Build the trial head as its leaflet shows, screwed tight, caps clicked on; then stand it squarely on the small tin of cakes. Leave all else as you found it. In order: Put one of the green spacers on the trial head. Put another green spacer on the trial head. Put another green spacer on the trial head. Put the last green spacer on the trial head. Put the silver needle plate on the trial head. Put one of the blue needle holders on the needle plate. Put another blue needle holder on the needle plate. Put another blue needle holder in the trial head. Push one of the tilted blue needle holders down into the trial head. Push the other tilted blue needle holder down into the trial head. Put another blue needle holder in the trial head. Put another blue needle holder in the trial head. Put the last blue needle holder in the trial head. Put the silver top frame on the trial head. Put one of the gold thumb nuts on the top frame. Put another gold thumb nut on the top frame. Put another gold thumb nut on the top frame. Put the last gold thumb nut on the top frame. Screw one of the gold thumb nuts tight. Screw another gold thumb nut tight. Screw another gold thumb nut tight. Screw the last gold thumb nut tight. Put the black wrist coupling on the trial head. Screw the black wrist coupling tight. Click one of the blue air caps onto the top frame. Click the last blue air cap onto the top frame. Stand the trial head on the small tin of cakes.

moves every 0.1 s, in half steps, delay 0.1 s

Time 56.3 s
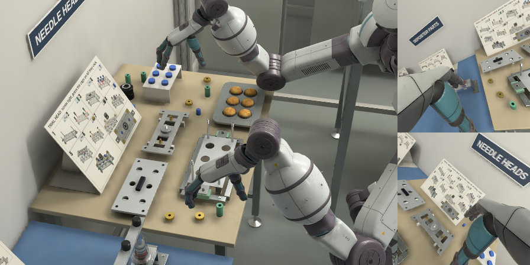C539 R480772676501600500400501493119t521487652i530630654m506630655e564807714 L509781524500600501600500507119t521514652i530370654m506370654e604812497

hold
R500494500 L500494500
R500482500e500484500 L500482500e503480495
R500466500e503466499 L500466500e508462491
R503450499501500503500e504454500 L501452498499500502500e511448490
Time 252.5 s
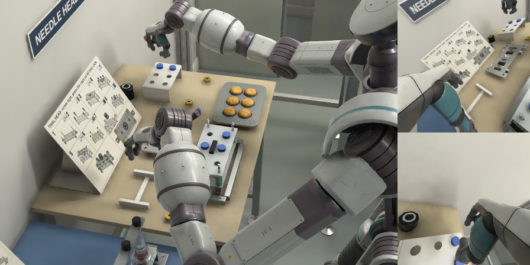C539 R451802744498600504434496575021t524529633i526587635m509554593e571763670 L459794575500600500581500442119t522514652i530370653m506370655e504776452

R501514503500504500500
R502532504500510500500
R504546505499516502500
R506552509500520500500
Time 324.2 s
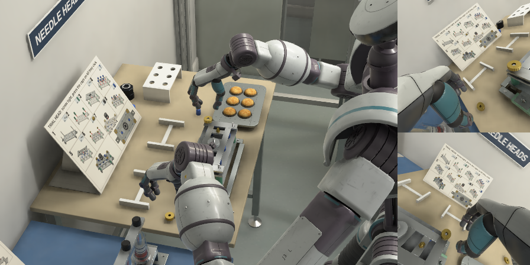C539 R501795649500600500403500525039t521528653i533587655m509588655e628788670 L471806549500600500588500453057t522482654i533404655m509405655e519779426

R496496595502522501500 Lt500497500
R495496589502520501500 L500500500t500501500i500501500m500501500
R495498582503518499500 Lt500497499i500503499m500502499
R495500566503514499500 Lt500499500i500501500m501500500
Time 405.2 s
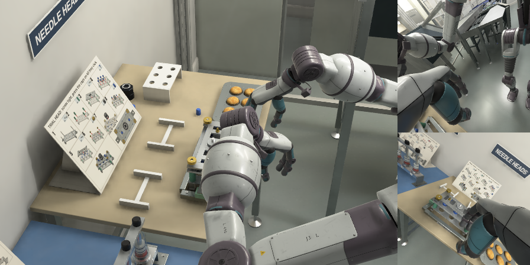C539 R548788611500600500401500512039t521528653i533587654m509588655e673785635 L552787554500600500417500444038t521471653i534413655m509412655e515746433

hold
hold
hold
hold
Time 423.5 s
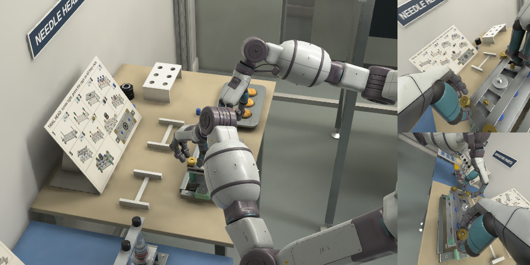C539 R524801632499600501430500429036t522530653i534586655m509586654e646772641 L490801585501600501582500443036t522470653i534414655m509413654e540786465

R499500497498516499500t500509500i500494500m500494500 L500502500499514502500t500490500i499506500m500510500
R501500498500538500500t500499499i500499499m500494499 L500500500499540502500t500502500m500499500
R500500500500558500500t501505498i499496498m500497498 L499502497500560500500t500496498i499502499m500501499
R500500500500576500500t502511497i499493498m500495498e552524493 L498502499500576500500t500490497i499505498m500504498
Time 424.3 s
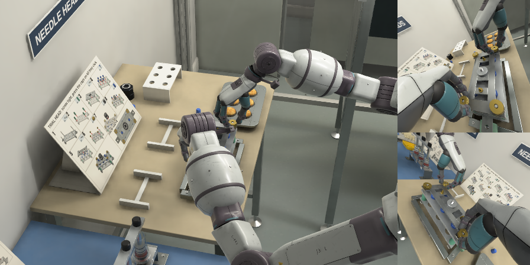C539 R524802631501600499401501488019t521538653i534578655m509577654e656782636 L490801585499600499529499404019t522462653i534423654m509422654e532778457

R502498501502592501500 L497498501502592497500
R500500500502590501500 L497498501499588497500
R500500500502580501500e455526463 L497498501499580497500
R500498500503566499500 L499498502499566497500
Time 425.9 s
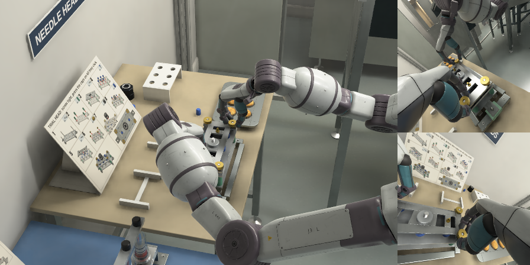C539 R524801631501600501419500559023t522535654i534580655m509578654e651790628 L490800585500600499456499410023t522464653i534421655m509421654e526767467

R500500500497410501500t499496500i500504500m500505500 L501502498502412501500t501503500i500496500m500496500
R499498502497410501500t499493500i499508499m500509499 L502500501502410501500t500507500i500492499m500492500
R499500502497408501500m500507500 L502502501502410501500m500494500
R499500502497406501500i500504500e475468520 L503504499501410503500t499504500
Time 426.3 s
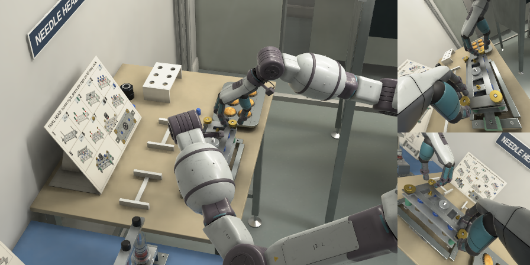C539 R524801631501600502400501498031t521532653i534584655m509583654e657780637 L490800585501600499520499402030t522468653i534417655m509417654e530775457

R498500503497410501500 L502502501501412503500m500499500
R497502501496420500500 L502502501501420503500
R500502500496436500500t501504500i500498500m500497500 L502502501499436502500t500496500i499502500m500503500
R498502499498456499500t501507500i499494500m500494500 L502504501496456502500t500493500i499506500m500506500
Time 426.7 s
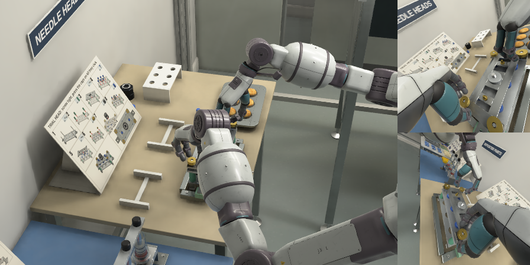C539 R524801632500600501422501438038t521529653i534588655m509587654e649774641 L490801585501600501575500434038t521472653i534413654m509413654e536783460

R498502499498478499500t500510500i499491500m500491500 L502504501496478502500t500490500i500509500m500509500
R500500500498500499500t500510500i500490500m500490500 L501502498499502502500t500489500i500510500m500510500
R501500498500524500500t500502501i500494500m500495500 L501500498499524502500t500494500i500510500m500505500
R501500498500548500500i500498500m500499500 L500500500499546502500t500503500i500501500m500499500
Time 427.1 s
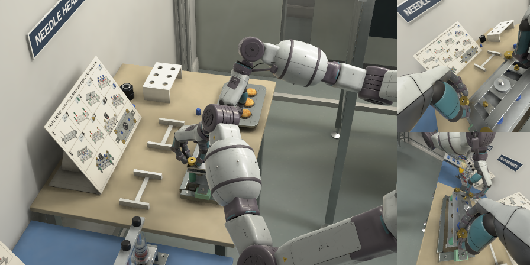C539 R524802632500600500435500424022t521537653i534580655m509579655e645772640 L490801585500600501586500448022t521464653i534421654m509421655e538785464

R500500500500566500500t501506498i499497499m500498499 L500502500498566499500t500496498i499501499m499503498
R500500500500580500500t502512496i499495498m499495497e547538483 L499502497499582497500t501489497i499503498m499506497
R502500501499590502500t502514496i499494498m499493497e537558462 L499500497501590498500t501484496i499506498m499508497
R502498501501592503500t502513496 L498500499501592498500t500486497m500507498
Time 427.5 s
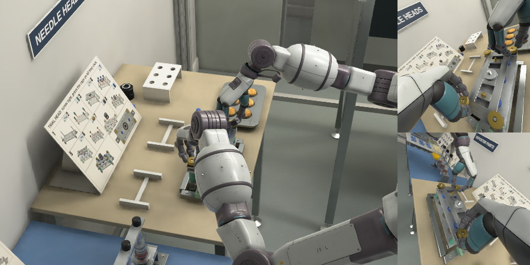C539 R524802632501600500411501453021t521537653i534578655m509578655e653777639 L490801585499600499561500421021t522464653i534422655m509422654e533780458

R500498500502592501500t502514497i499492498m500493498e508548462 L497500501501592498500
R500498500502592501500 L497500501500590496500i499507498
R500498500502590501500 L497500501500590496500
R500498500502584501500e463526464 L497498501499584497500
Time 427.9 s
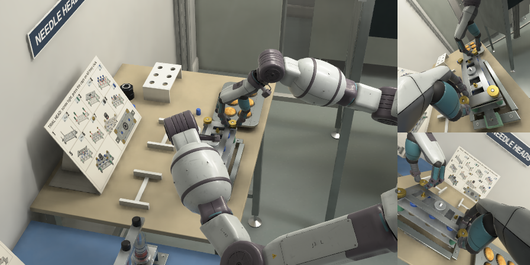C539 R524802631501600499404501528019t522538653i534578655m509577654e655788630 L490801585499600499489499401019t522462653i534422654m509422654e527771459

R500498500503576499500 L499498502499576497500
R500498500503558499500 L499500502499558497500
R500500500503538499500t501514496 L500500500499540497500t499488496i499506498
R500498500t500507498i499497499m500497499 L500498500500516500500t500494498i499503499m500503499
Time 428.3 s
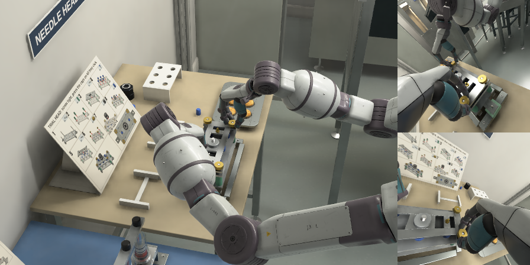C539 R523802631499600499433500574019t522537654i534578655m509576654e647794622 L490801585500600500439500421019t522462653i534422654m509422655e524763471

R500496500501492498500t501500500i500501500m500501500 L502498501500492500500t500501500i499500500m500500499
R500496500501468498500t501500500e525482528 L502496501500468500500i500499500m500499500
R502496501503448499500t500499500i500501500m500501500 L502496501500448500500m500499500
R502496501500430500500i500501500m500501500 L501498498500430500500t501500500i500499500m500499500
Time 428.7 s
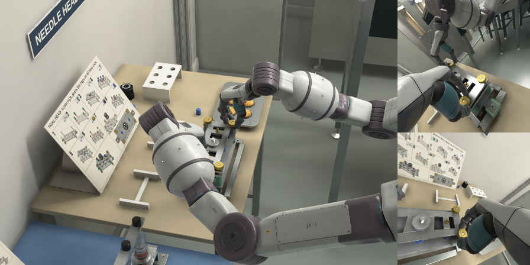C539 R523802631500600500430500572022t522536654i534579655m509578655e647793623 L490801585500600500442500419022t522464653i534421655m509421654e524763470

R500498500500416500500t499499500i500502500m500502500 L503500499500418500500t501501500i500498500m500498500
R499498502499410502500t499496500i500505500m500506500 L503500499502414501500t501505500i500494500m500494500e529554455
R499498502497410501500t500493500i500508500m500510500 L502500501502412501500t500507500i500492500m500492500e542566475
R501500503497410501500i499506500m500508500 L502502501502410501500t499506500i500494500m500494500
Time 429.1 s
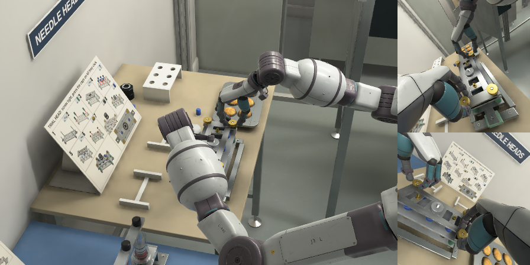C539 R524801631501600502402501521027t522534654i534582655m509580655e656785634 L490800585500600499496499400027t522466654i534418655m509418655e528772459

R501502503497408501500m500504500e484466525 L502502501501408503500t499503500i500498500
R499500502497408501500 L500500500501408503500
R497502501497416501500m500499500 L500502500501416503500
R497502501497428501500t499504500i500497500m500498500 L502502501499428502500t500496500i500501500m500502500
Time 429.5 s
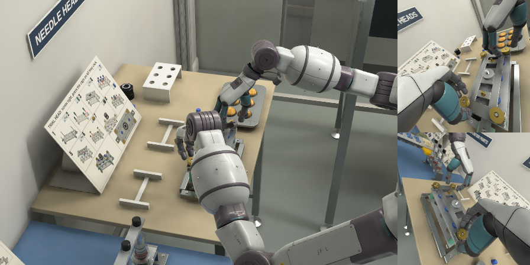C539 R524801632500600502411501455039t522528654i533588655m509588655e653776640 L490801585501600500560500420038t522471654i534413655m509413655e535782459

R498502499498446499500t499508500i500493500m500495500 L502504501498448503500t500493500i500505500m500505500
R498502499498466499500t500511500i500490500m500492500 L502504501498468503500t500490500i500508500m500508500
R501502498498492499500t500511500i500489500m500490500 L503504499497492501500t500489500i500510500m500510500
R500498500498516499500t500500499m500489500 L501502498497516501500t500498500i500510500
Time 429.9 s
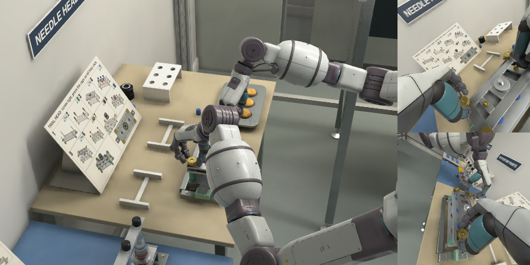C539 R524802632499600500436500423026t521535654i533581655m509583655e645773640 L490801585500600501587500450027t522465654i534418655m509417655e540787466

R501498498498538499500t500499499i500498499m500494500 L498500499499540502500t500498499i499499500m500500499
R500500500500558500500t501509498i499494498m500499499 L498502499500558500500t500492497i499499499m500502498
R502500501500576500500t502516497i499493498m500498498 L499500497500576500500t501485495i499502498m500503497
R502500501500588500500t502520495i499491497m500495496e550528489 L498498499500588500500t500487496
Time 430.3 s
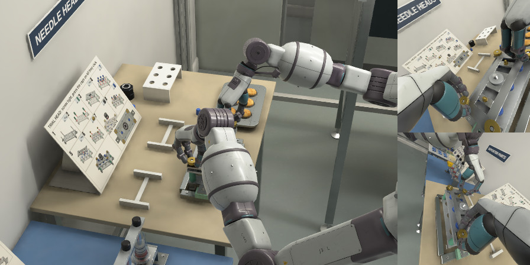C539 R523802631500600500419500442021t521535654i534577655m509577656e650775640 L490801585500600500571500430022t522463654i533421655m509421654e538785462

R500498500501592503500t503518495m499493496 L497498501501592498500t500487496i499507498m500506498
R500498500501592503500t503516496i498490497 L497498501502592497500
R500498500501592503500 L497498501500592496500
R500498500502594501500 L496498502499592497500
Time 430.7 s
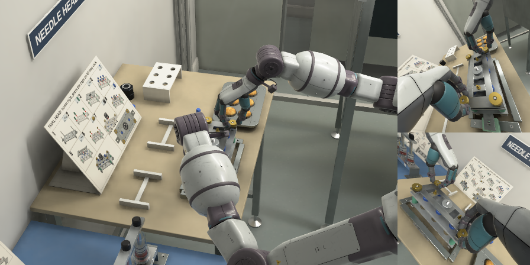C539 R524802631501600499400501505019t520538653i535577655m509578654e658781637 L490802585499600499512500401020t522461653i533421654m509421654e530776457

R500500500502590501500 L498498503501588498500
R500500500502580501500 L499498502500580496500
R500498500503566499500 L499498502499566497500
R500500500503546499500 L501498503498546499500t499488497
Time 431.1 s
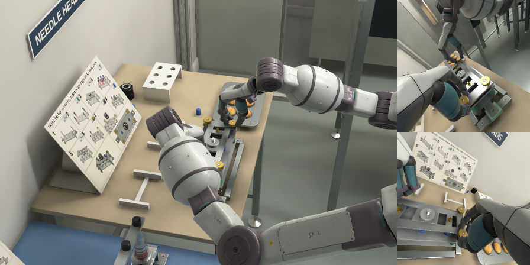C539 R524802631500600499423500564019t520538654i534578655m508577654e651790628 L490802584499600500450500413019t523461653i533421654m509421654e526767468

R500500500503526499500 L502498501498526499500
R500498500501512498500 L502498501498512499500
R500500500501504498500 L501498503t498488497i500505499
Lt498491498i500503499m500504499
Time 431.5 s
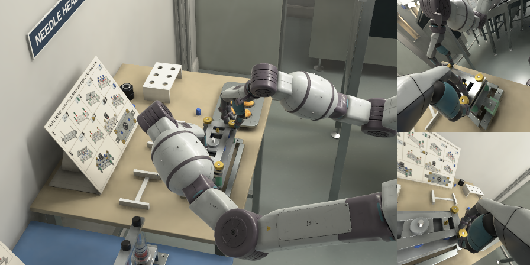C539 R523802631500600499440500580019t520538654i534577655m508577654e645793623 L490802585500600500431500427020t522462653i533422654m509421654e525762474

R502498501t504517495i498490497m500494498 L502498501i500504499
Lt499489497
Rt503514496i498491497m500495498 Lt499492498i499503499m500503499
R499498502500492500500t501506499i499496499m500498499 L502498501500492500500t500497499i500501499m500501499
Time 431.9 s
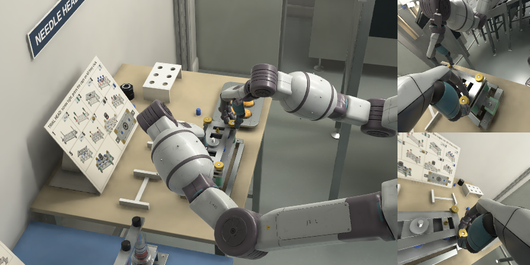C539 R523802631500600500440500580019t521538654i534577655m508577654e645793623 L490801585500600500431500427020t521462653i534422654m509421654e525762475

R499498502500480500500t499500500i500501500m500500499 L502498501500480500500t500501500i500499500m500499500
R499498502500462500500t499500500m500501500 L502496501500462500500
R499496502500444500500t500500499i500501500 L502496501500444500500i500498500m500499500
R502496501500426500500i500501500m500502500 L502498501502426501500t501500500m500499500
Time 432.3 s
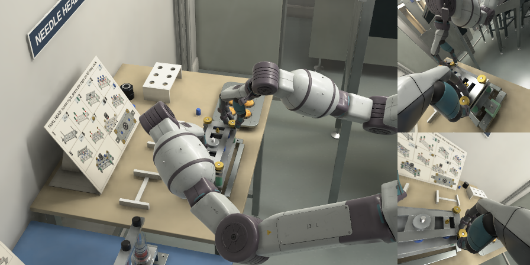C539 R523802631501600500429500570022t521536654i534579655m508578654e648791626 L490801585500600499444500417023t521464653i534421654m509420654e525765471

R502498501499414502500t500499500i500502500m500503500 L503500499502414501500t501501500i500497500m500497500
R501498503499408502500t500495499i500507499m500507500 L503500499502410501500t501506500i500494501m500494500
R501498503499408502500t500492499i499508499m500510500 L502500501502410501500t500507500i500494501m500494500
R499500502497408501500t500494500m500507501 L500502500502410501500
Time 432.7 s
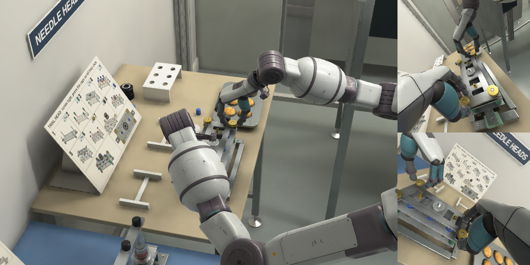C539 R524801631501600502401501517027t521534654i534582655m508581654e657783636 L490801585501600499501499400029t522466654i534417654m509417654e529773459

R497502501496408500500 L502502501501408503500
R497500501496410500500t501500500m501499500e457474511 L502502501501410503500
R499500502497418501500 L502502501501420503500
R498502499497432501500t501505500i500498500m500498500 L500502500500434504500t500495500i499503500m500502500
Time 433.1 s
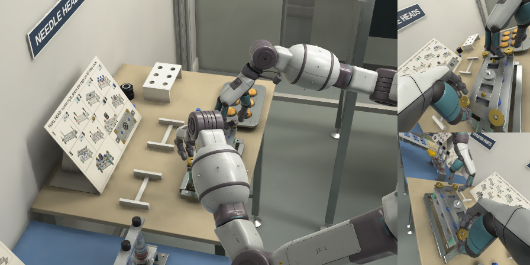C539 R524801632501600502413501451040t521528653i533588654m509588655e653774641 L490801585501600500563499423038t521471653i534414655m509413654e534781459

R498502499498454499500t500508500i500494500m500495500 L500502500498452503500t500492500i499507500m500506500
R498502499498476499500t500510500i500491500m500492500 L500502500498474503500t500489500i500510500m500509500
R498500499498498499500t500511500i500490500m500490500 L500502500499500502500t500489500i500511500m500511500
R499500497498522499500t500505500i500490500m500490500 L503500499497522501500t500500499i500506500m500505500
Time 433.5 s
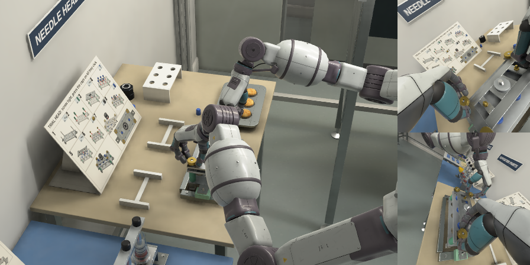C539 R524802632499600501436500423026t522536653i533582655m509583654e645772641 L490801585500600501587500451025t521465654i534420655m509418655e538785465

R501500498500546500500t500502498i500500499m500501499 L500500500497544501500t501496498i499502499m500501499
R500500500500564500500t502508497i499499498m500501498 L500502500500564500500t501490497i499504498m499503498
R500500500500580500500t503514496i499498498m499499498e546542480 L499502497501580498500t501484496i499506497m499505497
R501498498499590502500t503512497i499496499e537558465 L499500497501590498500i499507498
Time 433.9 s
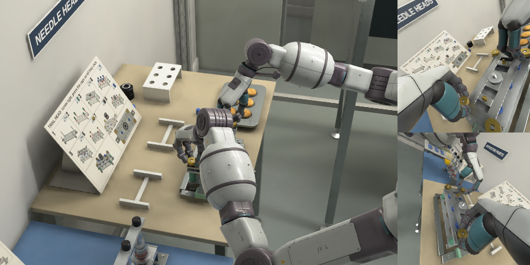C539 R524802632501600500416501446022t520537653i534579654m509579654e651774641 L490801585499600499568500427021t522464653i534423655m509421654e535782460

R501498498501592503500t502512497i499494499m500495499 L498500499501592498500m500506498
R498498499501592503500i499493498 L497500501502592497500
R498498499502592501500e488546456 L497500501500592496500t500486496
R498498499502592501500t503513497 L497500501499592497500
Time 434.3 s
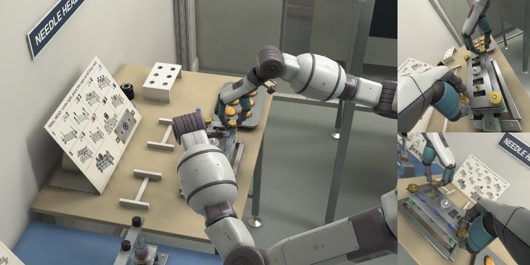C539 R524802631501600499401501510020t521538653i534579654m509578654e657784634 L490801585499600499507499400019t522462653i534423655m509422654e529774457

R498498499502586501500e459534457 L497500501501586498500
R498498499502578501500e456518469 L499500502499576497500
R498498499503560499500 L501498503499560497500
R497498501503540499500t503512497i499494499 L501500503498540499500t499487497
